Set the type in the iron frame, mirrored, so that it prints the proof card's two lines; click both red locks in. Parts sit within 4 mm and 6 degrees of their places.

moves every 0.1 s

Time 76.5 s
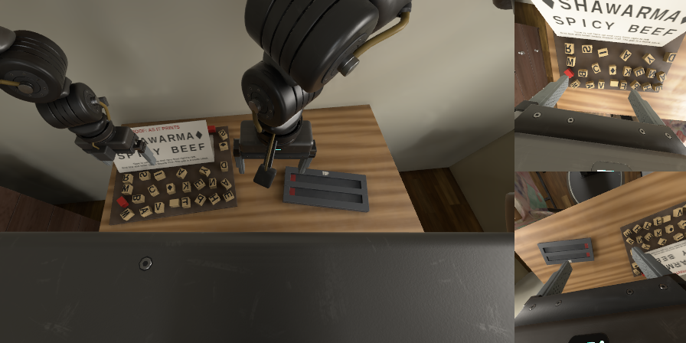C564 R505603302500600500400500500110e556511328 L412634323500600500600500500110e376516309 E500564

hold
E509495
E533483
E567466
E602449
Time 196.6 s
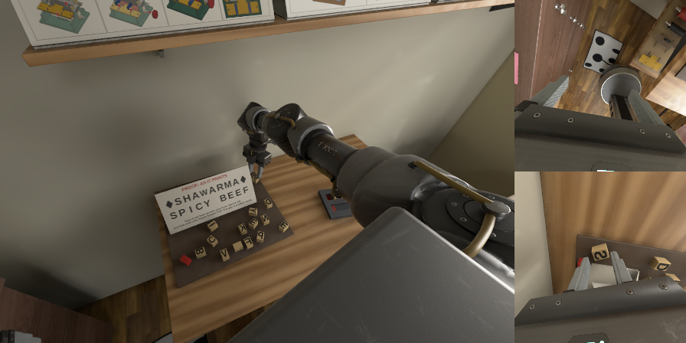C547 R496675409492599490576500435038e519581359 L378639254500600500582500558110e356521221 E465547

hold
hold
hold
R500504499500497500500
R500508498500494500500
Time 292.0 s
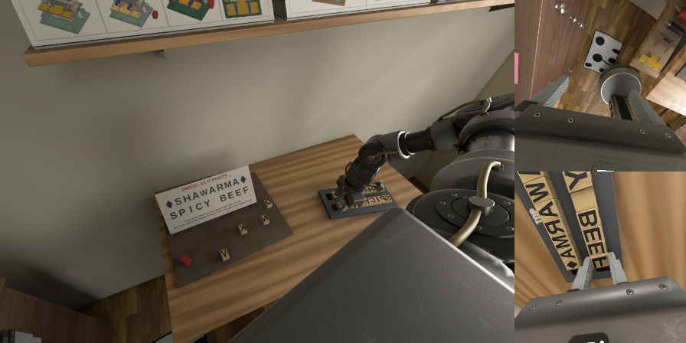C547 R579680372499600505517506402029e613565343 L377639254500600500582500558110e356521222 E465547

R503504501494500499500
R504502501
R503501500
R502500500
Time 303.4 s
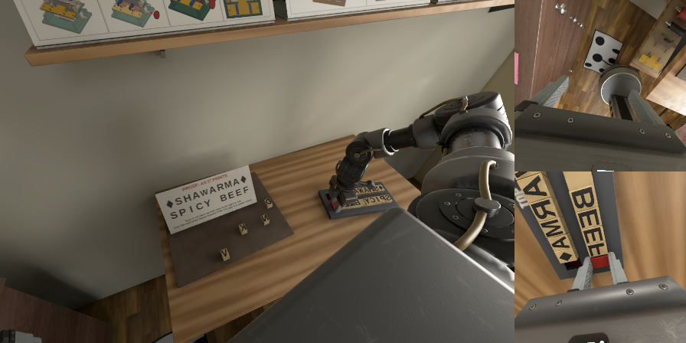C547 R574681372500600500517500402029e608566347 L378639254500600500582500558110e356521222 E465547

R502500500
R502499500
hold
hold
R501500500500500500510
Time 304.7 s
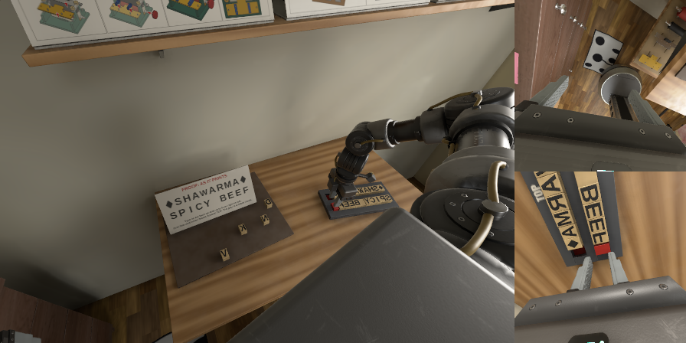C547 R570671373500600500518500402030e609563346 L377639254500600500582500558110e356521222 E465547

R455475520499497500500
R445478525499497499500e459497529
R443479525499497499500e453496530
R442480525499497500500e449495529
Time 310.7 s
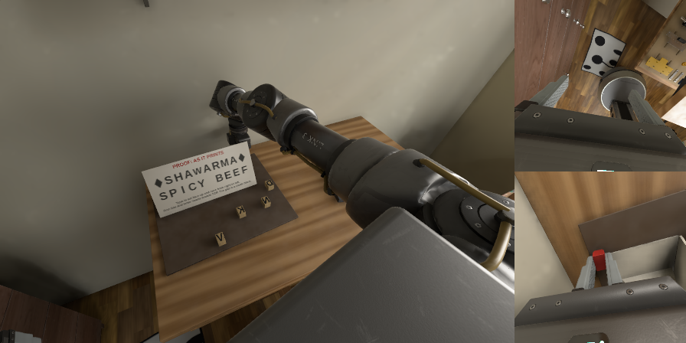C547 R483654412502600496538496408019e506568357 L378639254500600500582500558110e356521222 E465547

R503488501
R515485507
R529487512
R544492515500496500500
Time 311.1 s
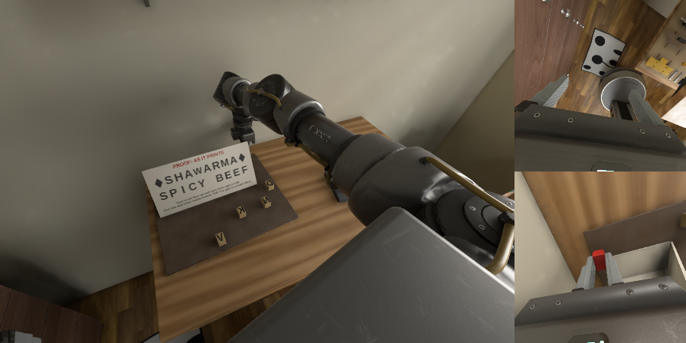C547 R488649414502600496538496408019e511563360 L378639254500600500582500558110e356521222 E465547

R550496512499491500500
R548499501500482500500
R539500488500474501500e570484516
R532498481501469501500e570490511
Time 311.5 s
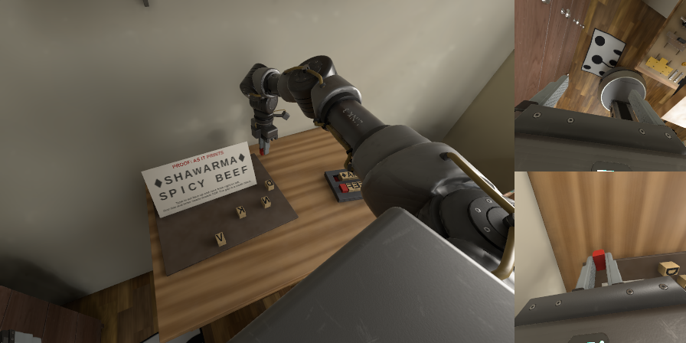C548 R507648415503600497559496419019e534557367 L378639254500600500582500558110e356521221 E465547

R534498474501463501500e569490505 Le500500501
R537499467501455501500e570487500
R538501462501451502500e568485495
R538506459500451502500e561490491
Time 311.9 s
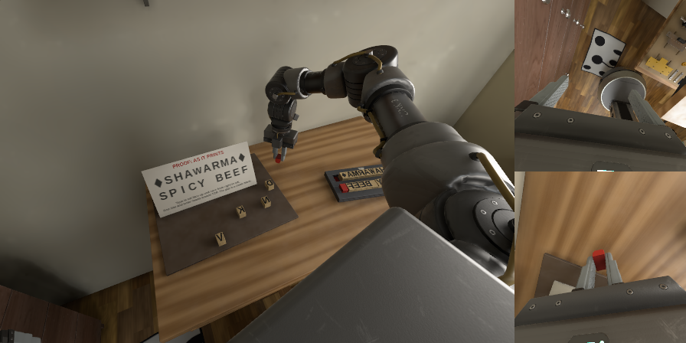C547 R521648403503600501594498466019e562552367 L378639254500600500582500558110e356521221 E465547

R532506465499457502500
R526512472499465501500
R516515483499478501500
R508515492499490500500
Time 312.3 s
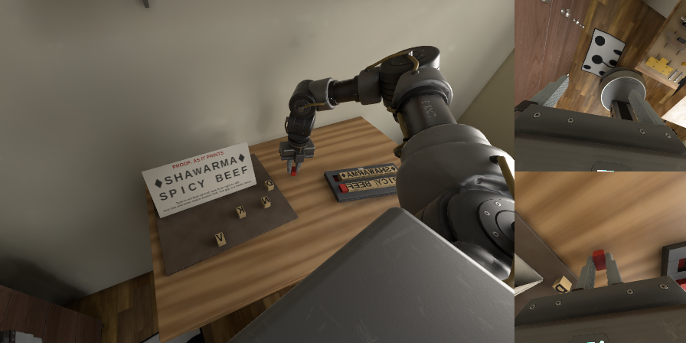C547 R532653392500600501599500515019e577552364 L377639254500600500582500558110e356521222 E465547

R502511498
R499507500500500500500
hold
R500501500
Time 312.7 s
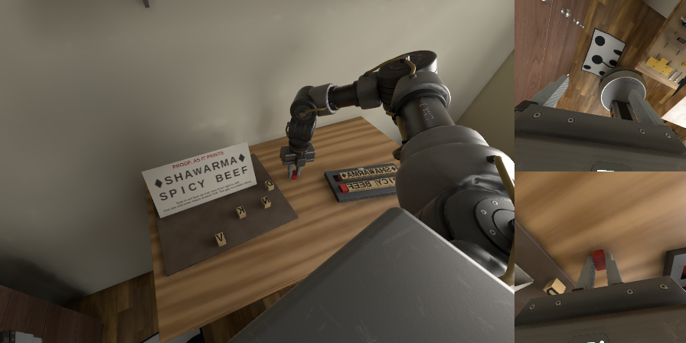C547 R533656391500600500598500518019e577554364 L378639254500600500582500558110e356521222 E465547

hold
hold
R500501500500500500510
R500500500500500500508
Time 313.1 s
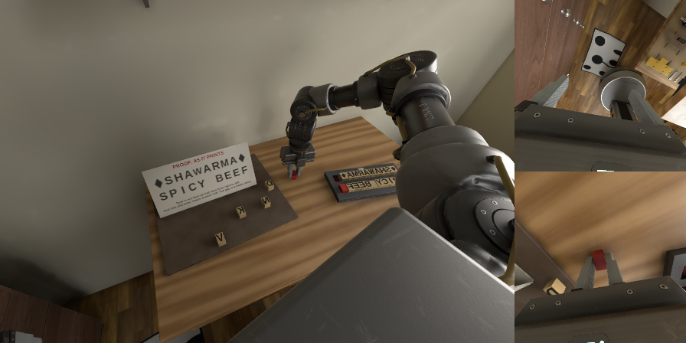C547 R533656391500600500598500518028e577554364 L378639254500600500582500558110e356521222 E465547

hold
hold
R500498499
R500493499
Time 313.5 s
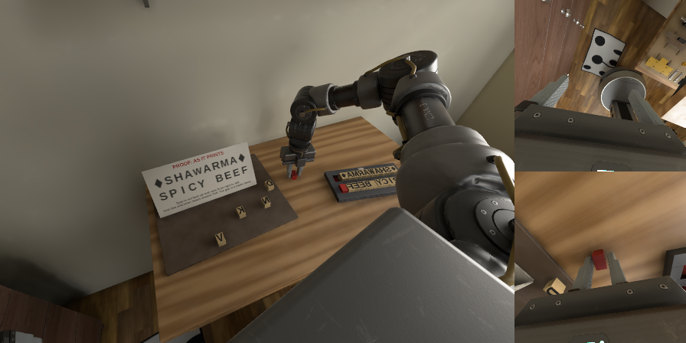C547 R533656391500600500598500518027e577554364 L378639254500600500582500558110e356521221 E465547

R500487500500501500500
R500480500500506500500
R500474500500513500510
R500476499500525500500
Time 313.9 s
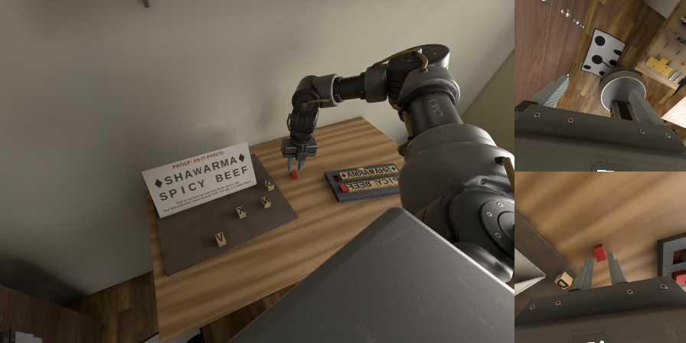C547 R533647391500600500600500505027e579551363 L378639254500600500582500558110e356521221 E465547

R500482500500535500500
R501491499500544500500
R500495500500549500500e502500499
R500499499499551500500e501502500
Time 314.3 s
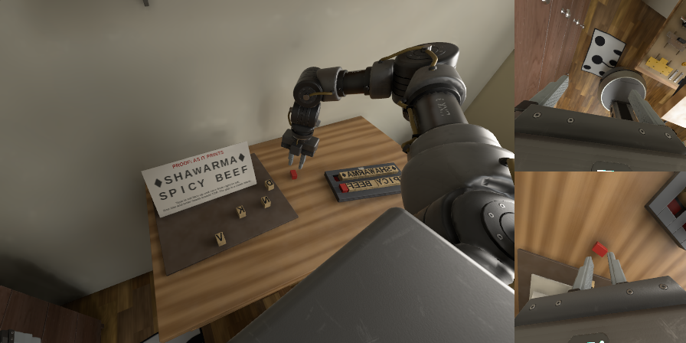C547 R533642391500600501584501445028e581548362 L377638254500600500582500557110e356520221 E465547

R500500499499551500500
R500502499500548500500
R500507500500542500500
R499509500500533500500e499505502
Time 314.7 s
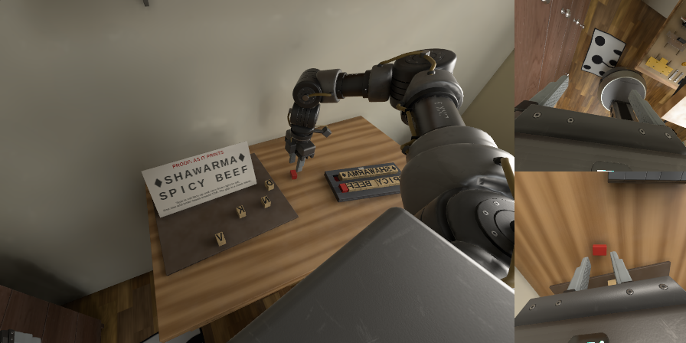C547 R533644391500600500534500406037e581552362 L378639254500600500582500558110e356521221 E465547

R500512500500524500500e497504501
R500512500500514500500
R501511499
R500507500
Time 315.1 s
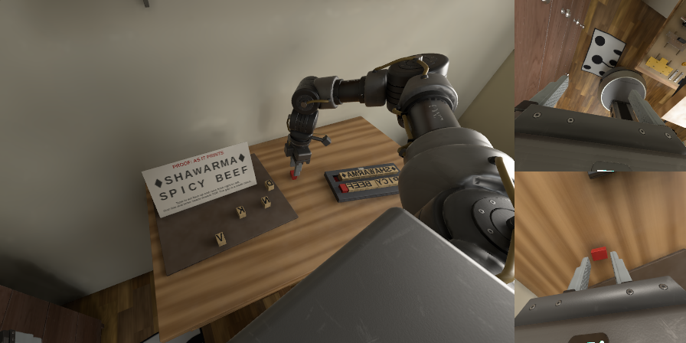C547 R533649390500600500518500402037e580554363 L378639254500600500582500558110e356521221 E465547

hold
hold
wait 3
R500507500500501500500
R499513501
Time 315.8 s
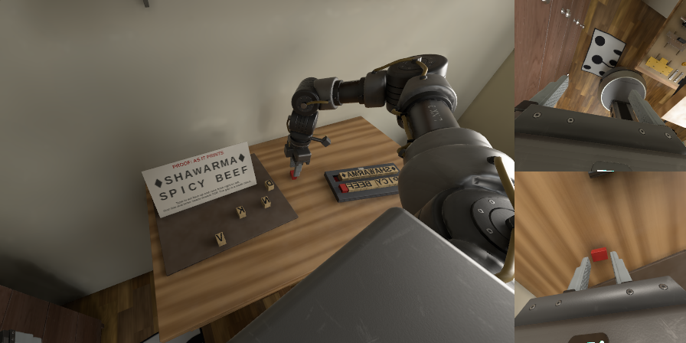C547 R533650391500600501517500402037e580555363 L378639254500600500582500558110e356521222 E465547

R499515501500501500500
R499511501
R500507499
R500503499500500500484
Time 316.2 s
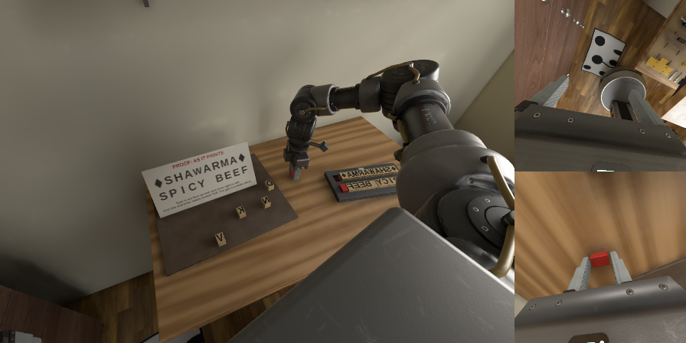C548 R532655391500600500516500401037e578558363 L378639254500600500582500558110e356521221 E465547

hold
R500501500
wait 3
R500501500500500500490
hold
hold
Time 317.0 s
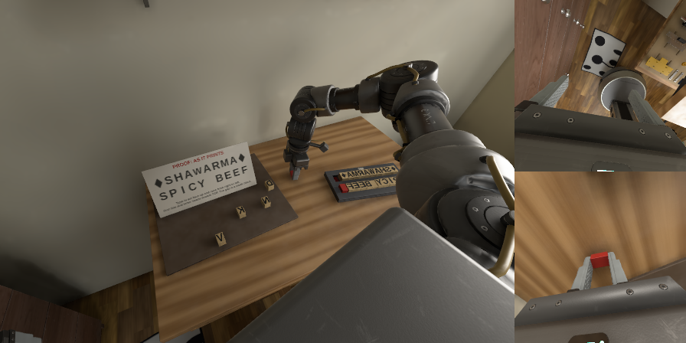C547 R532656391500600500516500401029e578558363 L378639254500600500582500558110e356521222 E465547

R500495500
R500487500
R503476500
R508468498499500500500
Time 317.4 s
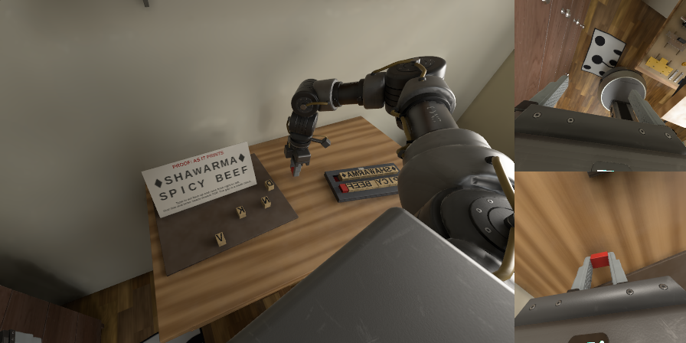C548 R533649390500600500517500401029e580556363 L378639254500600500582500558110e356521221 E465547

R523469495497500499500
R539476493496500499500e528482488 Le500501500
R554487490494500499500e535486483
R560494489494500499500
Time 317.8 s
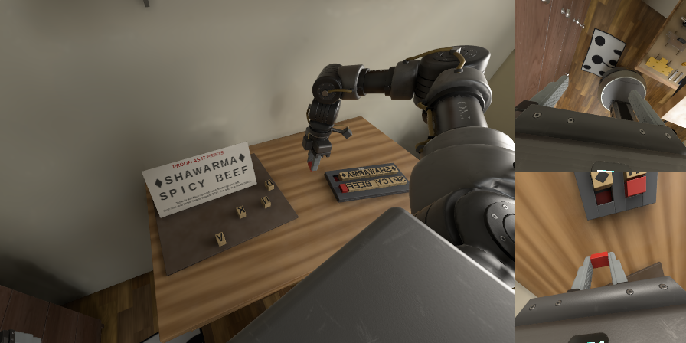C547 R550641387501600494517494402029e591549358 L378639254500600500582500558110e356521221 E465547

R558500489494500499500
R552502490494500499500
R539505493496499499500
R527508495497499499500
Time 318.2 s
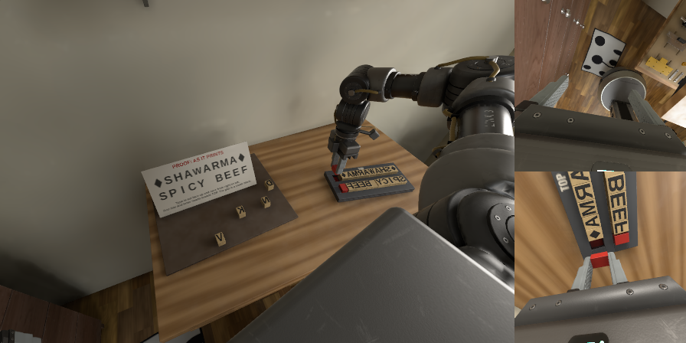C547 R569642384502599487517487402029e603550351 L377639254500600500582500558110e356521221 E465547

R515510497
R506509499
R501506500
hold
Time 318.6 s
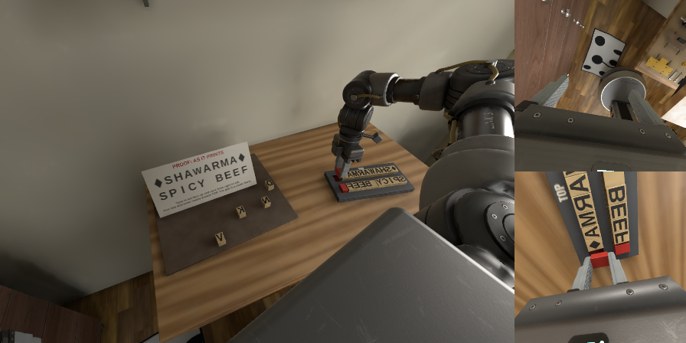C548 R572645383503599486517486403029e604552350 L378639254500600500582500558110e356521221 E465547

hold
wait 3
R500501501
R500503501
R501508500
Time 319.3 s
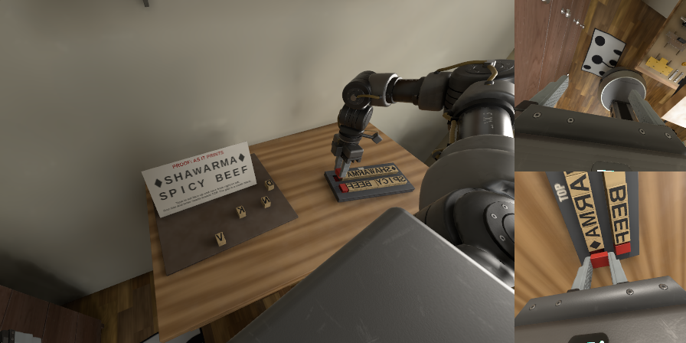C547 R571645384503599486517486402029e604552350 L378639254500600500582500558110e356521221 E465547

R502512500
R501511503
R500508506501501500500
R499507503507500501500
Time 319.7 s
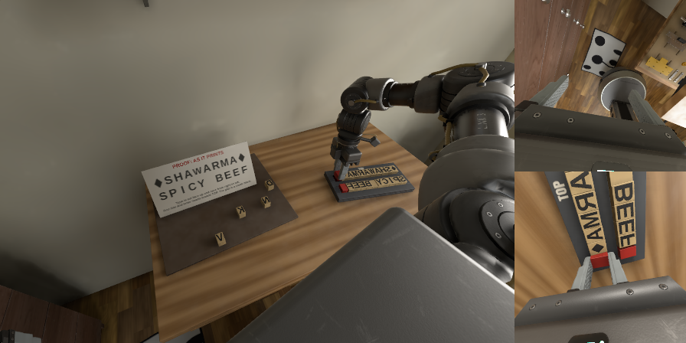C547 R572649384503599486517486402029e603553351 L377639254500600500582500558110e356521221 E465547

R499506499512500502500
R499504499512500502500
R500502499506500501500
R499501500502500501500
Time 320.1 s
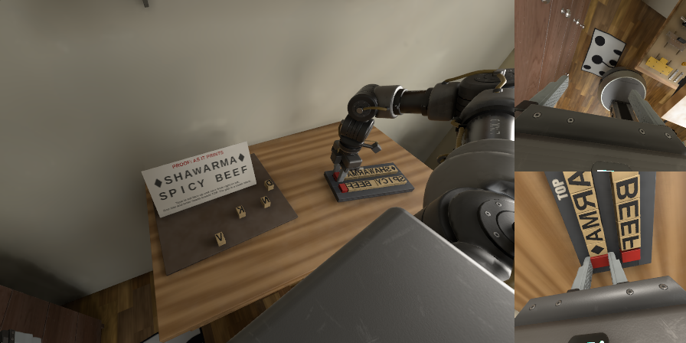C547 R571652384501600500517500402029e609554347 L377639254500600500582500558110e355521221 E465547

hold
hold
R501500500
hold
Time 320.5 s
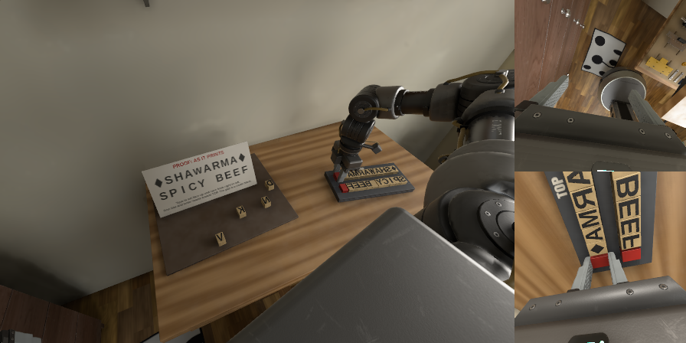C547 R572652384500600500517500401029e610555346 L378639254500600500582500558110e356521221 E465547

hold
R501503500
R501506500
R501507500
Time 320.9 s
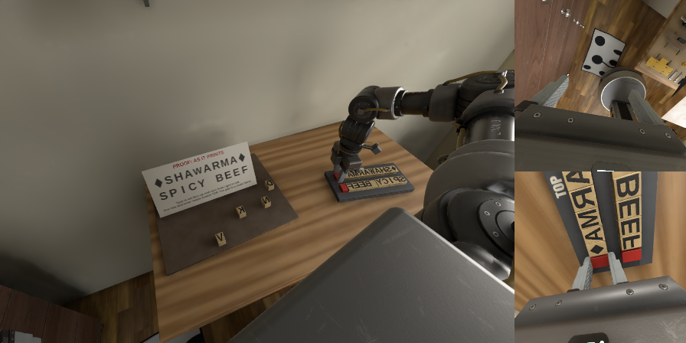C547 R572652384500600500517500401029e609555346 L378639254500600500582500558110e356521221 E465547

R501508500
R501509500
hold
hold
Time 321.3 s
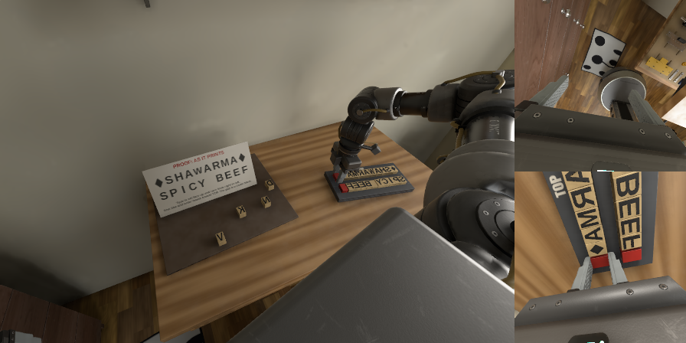C547 R571652385500600500517500401029e609555347 L378639254500600500582500558110e356521222 E465547

R501505500
R502502500
R501500500
R501499500
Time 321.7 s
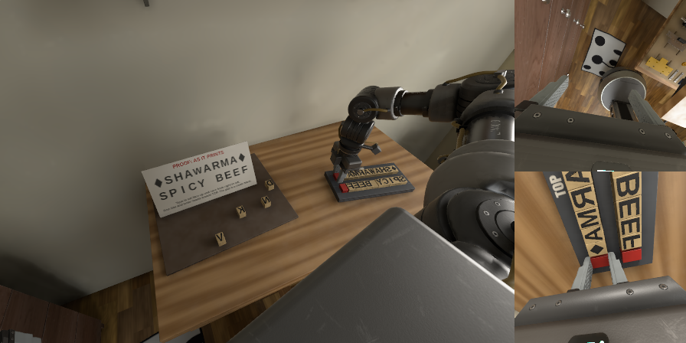C548 R571652384500600500517500401029e609555346 L378639254500600500582500558110e356521221 E465547

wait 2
R501499500500500500510
R501500500500500500509
hold
R501499500
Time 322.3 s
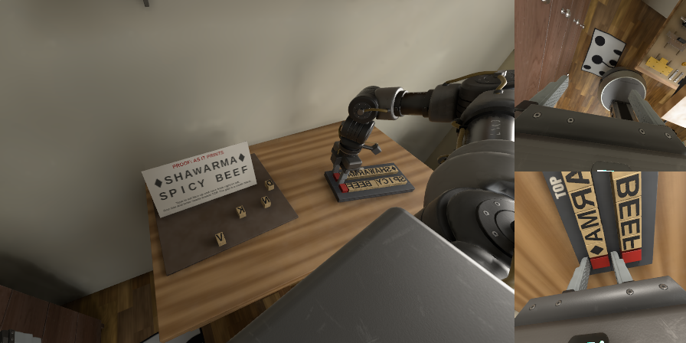C547 R572652384500600500517500401039e609555346 L378639254500600500582500558110e356521221 E465547

R500494500
R499488500
R499477500
R500468500500500500540
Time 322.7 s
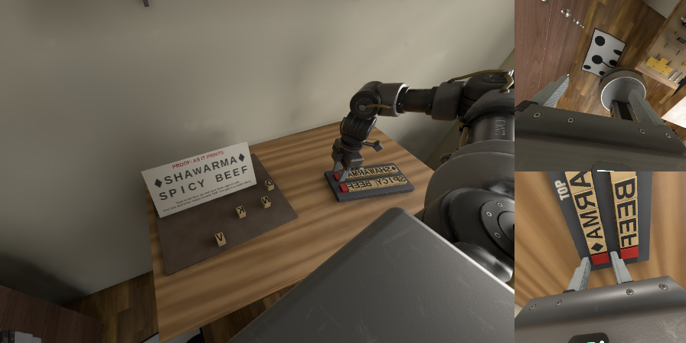C548 R571648384500600500517500401038e610554345 L378639254500600500582500558110e356521221 E465547

R500460500500500500540
R500457499500500500540e505488496 Le500499500
R500462499500500500540e502486496
R500470500500500499531e499484499
